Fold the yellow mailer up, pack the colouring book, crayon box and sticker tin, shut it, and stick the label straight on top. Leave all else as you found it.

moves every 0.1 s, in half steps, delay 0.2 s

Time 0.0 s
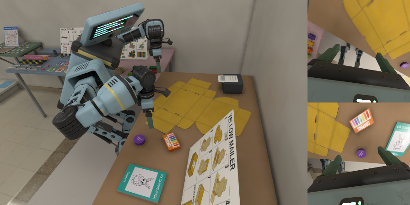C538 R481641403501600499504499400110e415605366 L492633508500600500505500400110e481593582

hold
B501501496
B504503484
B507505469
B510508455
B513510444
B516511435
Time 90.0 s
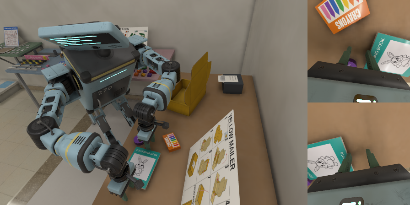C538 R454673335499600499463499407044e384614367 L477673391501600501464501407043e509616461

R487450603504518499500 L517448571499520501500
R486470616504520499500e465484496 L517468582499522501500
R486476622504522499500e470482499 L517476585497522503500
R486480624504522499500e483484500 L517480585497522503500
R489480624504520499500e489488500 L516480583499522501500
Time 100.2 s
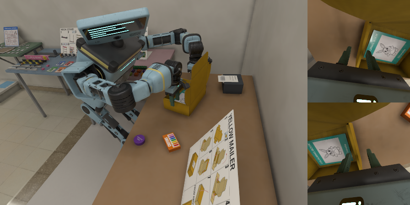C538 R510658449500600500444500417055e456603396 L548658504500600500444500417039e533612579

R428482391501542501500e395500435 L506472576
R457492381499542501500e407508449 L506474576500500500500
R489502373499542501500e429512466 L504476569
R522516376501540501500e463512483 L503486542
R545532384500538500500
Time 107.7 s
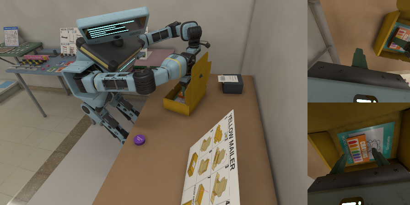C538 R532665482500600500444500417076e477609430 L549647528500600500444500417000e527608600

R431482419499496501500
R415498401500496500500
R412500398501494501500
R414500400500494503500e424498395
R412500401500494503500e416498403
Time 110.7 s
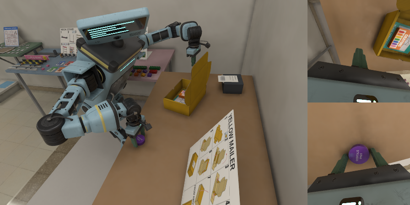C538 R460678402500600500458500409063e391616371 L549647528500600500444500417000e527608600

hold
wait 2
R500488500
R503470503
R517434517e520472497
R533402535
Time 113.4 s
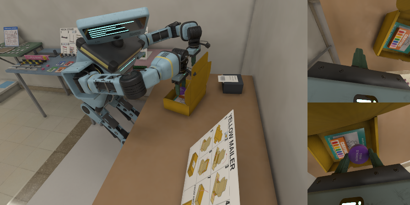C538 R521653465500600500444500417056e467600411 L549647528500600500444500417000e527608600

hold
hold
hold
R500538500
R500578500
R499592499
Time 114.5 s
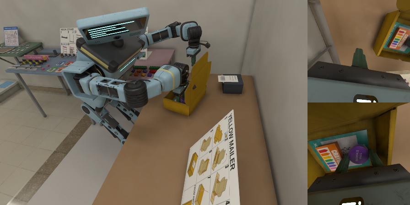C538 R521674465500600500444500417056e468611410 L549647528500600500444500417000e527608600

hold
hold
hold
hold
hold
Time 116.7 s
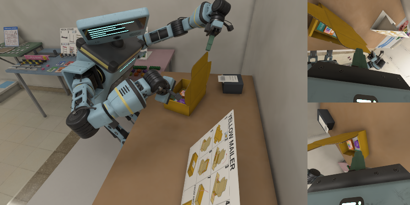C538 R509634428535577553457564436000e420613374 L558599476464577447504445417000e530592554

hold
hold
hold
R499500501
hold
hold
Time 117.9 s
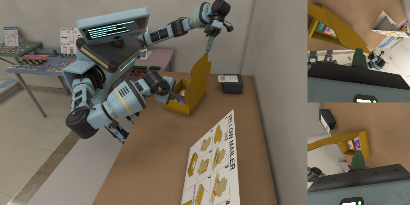C538 R509633428536577554458564436000e420613374 L558601476464577447504445417000e530593555

L497510500
L496512501
L496512501
L496510499
L501500499
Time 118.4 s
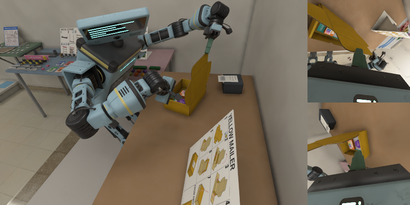C538 R509633428536577554458564436000e420613374 L557603477464577447504445417000e531595557

hold
hold
hold
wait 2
L483502511
L466504523499500499500
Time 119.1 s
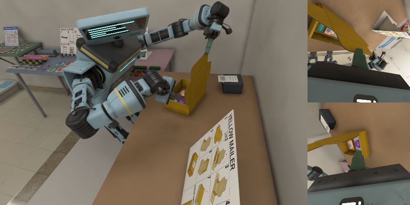C538 R509633428536577553458564436000e420613374 L557603477464577447504445417000e531595557

L459508527494508494500
L460512526492518489500
L472518520490524484500
L482524513489528483500
L487534510489528480500
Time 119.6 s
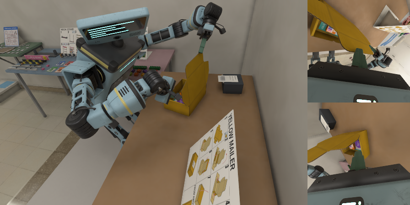C538 R509633428536577554458564436000e420613374 L548604482464576446494440420000e533600570

L490546507489528480500
L494560506490528479500e503530523
L499568504491528480500
L499558504493518487500
L499552504
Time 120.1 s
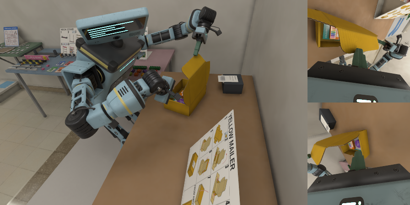C538 R509634428536577554457564436000e420614374 L544612484464576446463435433000e533607575

L503554500
L510556496
L517550491
L518540490
L513524493
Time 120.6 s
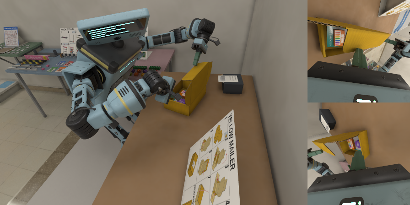C538 R509633428536577553458564436000e420613374 L544625484464576446458435437000e534613578

hold
hold
hold
R514500494 L486474511
R528498489 L473442521503498500500e497462517
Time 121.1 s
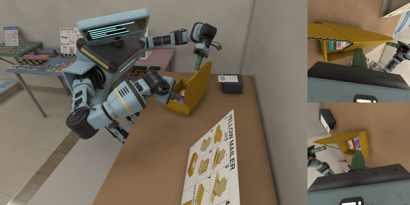C538 R509633428536577553458564436000e420613374 L546629483464576446457435437000e534615577

R531496489 L480418525
R531496489 L500418531501500499500
R533498487 L533450549
R531496489 L564486569
R520498494 L581508578
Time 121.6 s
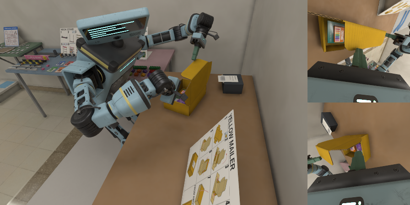C538 R516633425535577554458564436000e427613376 L544613490465577447457436436000e533607581

L582518573
L578542547e499506504
L575570521
L574586503
L566586496
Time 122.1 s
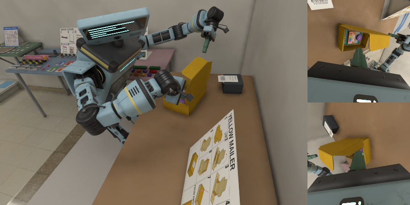C538 R519632424536577554458564436000e429613377 L562617507464577447458436436000e532608584

L538554496
L511520497
hold
hold
R503500508 L497502489
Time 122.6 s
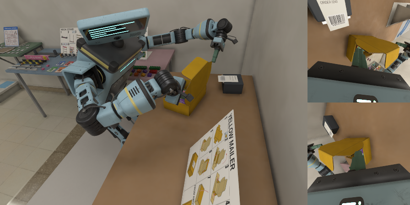C538 R519632424536577554458564436000e429613377 L575633507464577447458436436000e534613577

R506500514500502500500 L493500482500502500500
R506500514 L490500482
R506500511 L493500487
R500500511 L492500494
R497500511 L489500500
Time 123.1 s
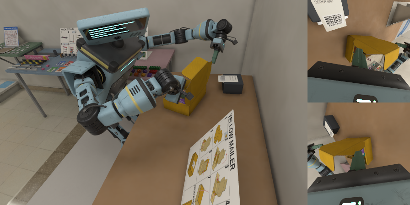C538 R520632426536577553457564437000e430613377 L574633504464577448457436436000e534613575

R489502514 L484500507
R482502518e486492494 L479500510
R479504521e482494493 L473502513
R476506524 L469504514
R475508525 L467506513
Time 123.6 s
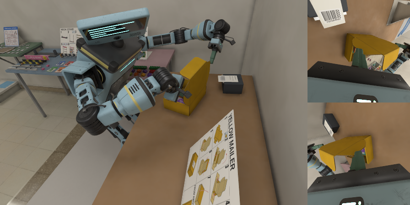C538 R518632429536577553457564437000e429612377 L571633505464577448457437436000e533614580

R476508527 L466506511
R477508531 L463508509e492506534
R479510535 L460508506e489504537
R483510540 L458508500
R490510541 L458508494
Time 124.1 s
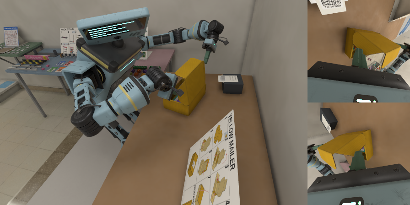C538 R511634435536577553457564436000e425612375 L563634509465577447457437436000e531617590

R497510545 L458508486
R500510548 L458510480
R506512548 L459512476
R510512547 L462512473
R511514542 L465512473
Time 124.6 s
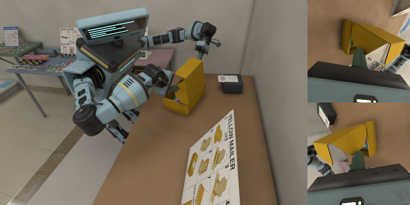C538 R509635446536577553457564437000e427612376 L551636507464577447457437436000e529619595

R510512533 L473512479
R500496492 L508498503
R491482443e466490486 L548482528
R493476414 L575476538
R498480411499496499540 L581480532497504497540
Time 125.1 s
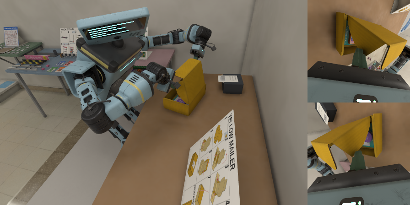C538 R510636452536577553457564437000e430612377 L547637504464577448457436436000e530619595

R506490441490480487540 L558488515490520487540
R511500475483464475540 L530498501483536475540
R511504492477456469500 L514504494479544467500e503500489
R511502494476456467500 L510504493479544467500
R511504494477456469500 L511502492479544467500
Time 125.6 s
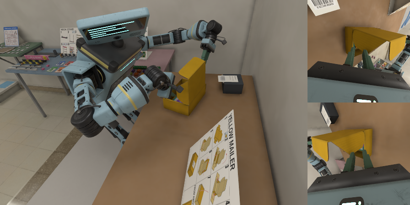C538 R510633436536577553473563427031e425613375 L561634509464577447443437448031e531618590

R510506493479454467500 L511504492479544467500
R511506492477454469500e504504501 L513504493479546467500
R513506493477456469500 L510504493479546467500
R514508494476456467500 L511502492479544467500
R511506494476456467500 L513504493479544467500
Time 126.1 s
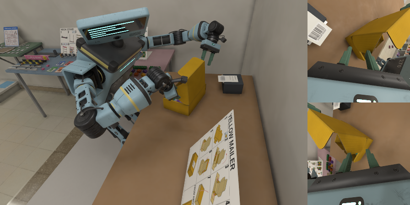C538 R513634434537576553526547415042e427615376 L564635507465577447412454491042e532619586

R510502493477456469500 L510504493479546467500
R510502493477456469500 L510504493479546467500e501498490
R513502493479456467500 L511502492477544469500
R510504493479458470500 L510502493479542470500
R507504496487474482500 L506502497487526482500
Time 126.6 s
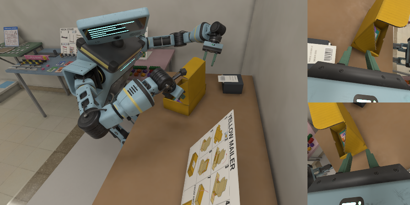C538 R516635432537577552569515429042e429618377 L567636505466577447409485538042e533620583

R501500499496490493500 L503500500
hold
hold
R503500514496500496500e499490499 L486500494497500494500
R509502528494500492500 L472502489494500492500
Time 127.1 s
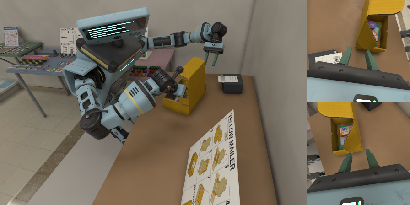C538 R518635432537577552583497445042e430619377 L568636504466577446417502556042e533621581

R511500531 L472500483
R513500527 L480500477499498499500
R516500524 L484500473
R517500525 L483502475
R518500527 L482502473
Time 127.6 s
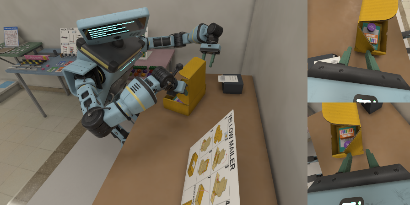C538 R520636437540576551583493445042e433618378 L563636501469577444417507555042e532623584

R520500528 L480500472
R520502528 L482502470
R518502527 L483502472
R517500528 L482500473e501496490
R514500525 L483500477
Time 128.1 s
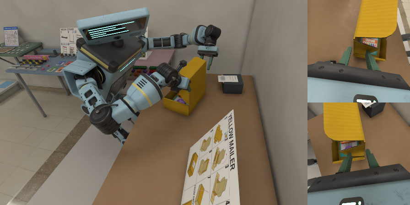C538 R525636445540576550583493445042e441618383 L558636492469577444417507555042e533624580

R509500517 L489498486
R504502507500500500478 L494500494500500500478
R506500500 L503500494
R510500496500500500462 L507500493500500500460
R510500496 L508500494
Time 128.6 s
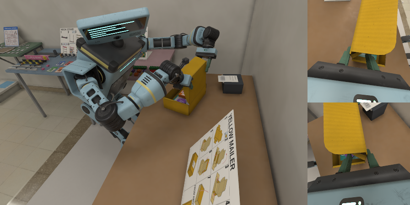C538 R528636449540576550583493445038e443618384 L555636489469577444417507555040e533624579

R506500497 L507500496
hold
R501500499
hold
hold
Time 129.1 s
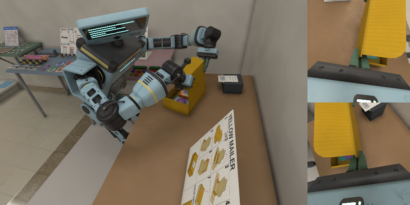C538 R529635448540577551583493445005e444618385 L556636487468577445418507557005e533623576

hold
R496500501499500499536 L499500501500496500535
R489502500 L497500508
R479502487 L504500524
R469500472 L516500538
R462500453e452500472 L530500552
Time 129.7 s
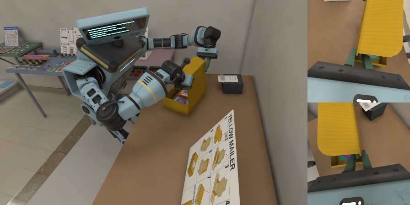C538 R528636448540577550583493445033e442618384 L556636489469577444417507556034e533623579

R463502441501500501520e445502470 L537492559501500499500
R487510448e466508483 L528452545510498487500
R514518458503500503500e496508499 L513410524518496476500
R527522462503500506500 L503388511524496470500
R528524466503500506500 L497392500527496467496
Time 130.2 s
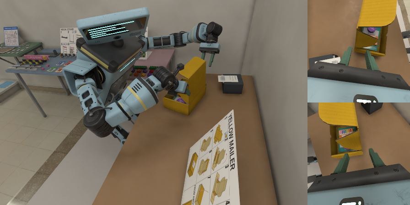C538 R521637436540576551583493445061e433619379 L563629502475581447417510555040e533616583

R528528472 L477426466525496472500
R528530475503502503500 L457462429524494476500e497440432
R528534475 L448490408523494480500e493446425
R528536477501500504500 L445504402520496483500e489452421
R525536489 L442510402518496484500e483458415
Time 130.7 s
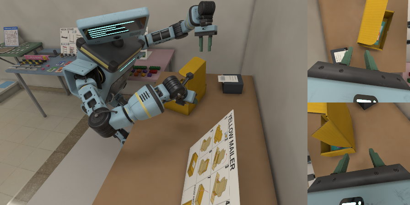C538 R528644428537576553583498445061e437622381 L559609495497594466418518555036e533600572

R521544501 L443512404518496484500
R518548504 L445510402518496484500
R517544506 L448508408517496486500
R511528503 L466506443510496490500
hold
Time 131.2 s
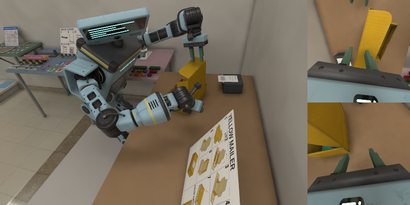C538 R535655426535577554583500445061e441627384 L544611468513598484419520555036e527589546

L501500501500500500500
L501500501
hold
hold
hold
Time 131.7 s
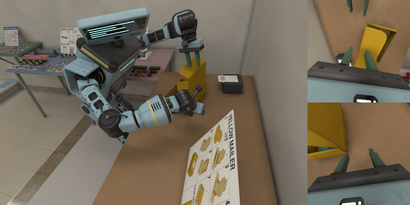C538 R536658426535577553583500445061e442628385 L540612461518598489419520554036e524588537

L500500503
L500500503
hold
hold
L506520500500502500500
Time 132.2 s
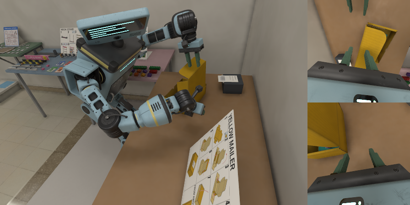C538 R536658426535577553583500445061e442628385 L540612461517598489419521554036e524588538

L508540503500504500500
L499538507501502501500
L484522513503500503500e507506516
L469520523e509496528
L458522531500500500500e511492542
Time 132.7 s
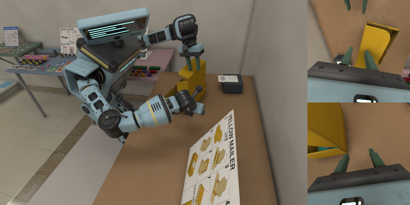C538 R536658426535577553583500445061e442628385 L540618462517598490419520556036e526591539

L449530537497500497500e514500545
L445536541494500494503e516508549
L446542540493500490500
L449546537490500484500
L456546533486500480500
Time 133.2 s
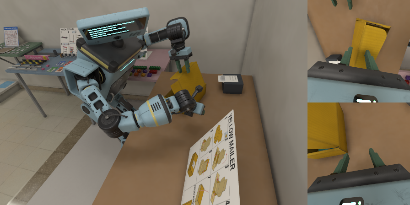C538 R536658426535577553583500445061e442628385 L527626471520597487420524555039e529591550

L462542527486502480500
L479526516492502489500
L493510504
hold
hold
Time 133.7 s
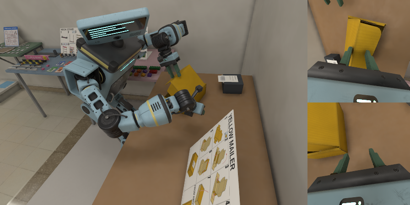C538 R536658426535577553583500445061e442628385 L517635478533591477425541552039e531595559

R523516537500502500500e521500516 L497506503499500496500
R544530572e545506534 L494510506496500493500
R552536586500504500500e552512544 L493512510496502493500
R550534586 L493512510496502493500
R544528589 L493512510496500493500
R537522588500502500500 L493514510494500494500
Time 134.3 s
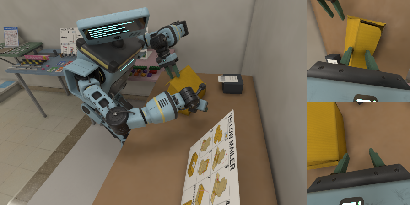C538 R545664440536577553582500443061e453630394 L516637479538589474428546552039e532596561

R520512559 L496522507
R501504527 L499530501
R494500506 L503530497501500499500
L507528493
L511522492
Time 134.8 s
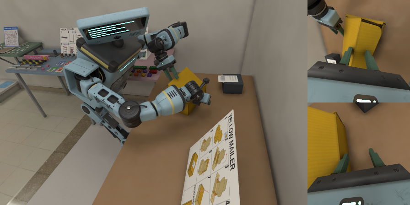C538 R551668456537577552581500442060e459632401 L515642481541587471429550550039e532598562

L514516489
L513514490
L510516493
L503522497e503504500
L499532501500500500504
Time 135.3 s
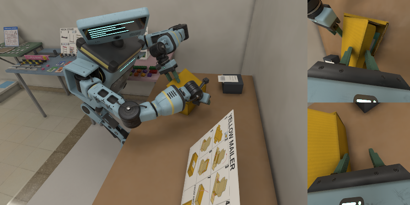C538 R551668456537577552581500442060e459632401 L517647479541587472429550550039e533601561

L496538504
L494538506501500501508
R499502501 L493528507510500513500
L490512507518500524511
L489506508523500531500
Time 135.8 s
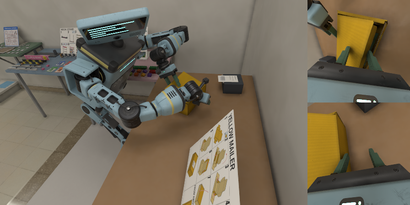C538 R551668456537577552581500442060e459632401 L516654480541587472429550550053e533605561

L486506509521500530510
L484510510517500525500
L486514509513500518500
L490520507
L494526506503500503500
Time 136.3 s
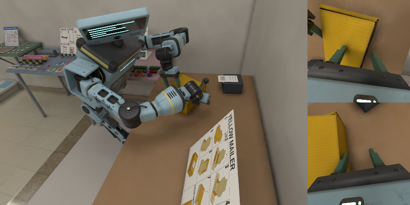C538 R551668456537577553581500442061e459632401 L512657482517598489420520557074e533607559

L496528504
L499524501
L499514501
L500508500500500500503
hold
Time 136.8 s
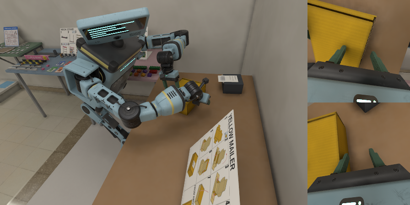C538 R551668456537577552581500442061e459632401 L511663483515598490420517557074e534610559

L500506500
hold
hold
R501486479 L501490499e500490500
R500468458e491478483 L501472499e499478499
R487446445e479466470 L501446499e499468499
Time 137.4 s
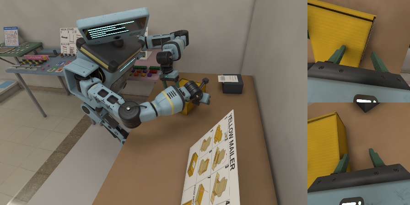C538 R551668456537577553582500442061e459632401 L511663483515598490420518557077e534610559

R470432442499504501470 L508434500499500499460e497466506
R445440453496524513500 L551444497486500489460e500474534
R424456466494546525500 L596462497472502477460e503494568
R411468473493556533500 L616468500465502470463e502508581
R408470473492558534500 L617468498463502469500e499516581
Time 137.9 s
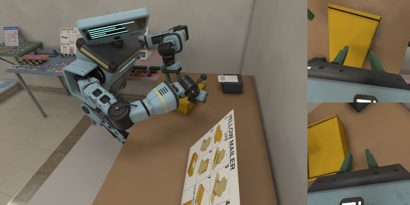C538 R542653442538580546573504432032e452624392 L519650483521596483421527556054e533603562

R407472472492558534500 L619468497463502469500e494516574
R407476472492558534500 L619468497465502468500
R407478475492558534500 L619466500465502468500
R407478475492558534500 L617464498463502469500
R407480475492558534500 L617464498462502468500
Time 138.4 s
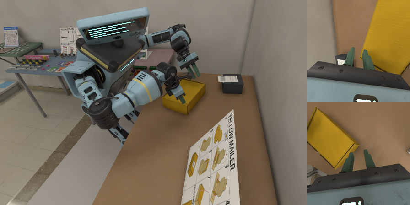C538 R514645434529594517518513402031e438609381 L554640483547573451438567540024e532609586

R407484475492558534500 L616462500462502468500e490530535
R404486475493558535500 L616462503463500469500e492528528
R409486477493554533500 L607464503465502470500
R443492486493534521500 L566480501477502480500
R480496497 L523494500
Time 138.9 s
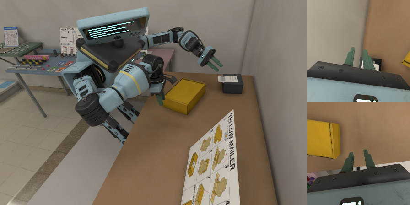C538 R491640428507600502467504406031e431603379 L582630483562541433459590517024e530615594

R497500500500502503500
R500500500501500501500
hold
L500500500
B496501503
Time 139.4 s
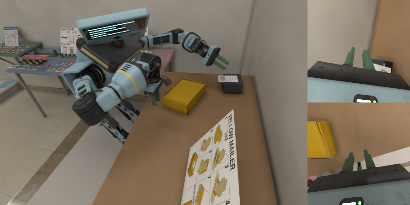C538 R486639427500600500458500409031e430601378 L588629484564533430464593511024e530619595

B485505512
B472510521
R496496507 B466512525
B471510521
B485505510
hold
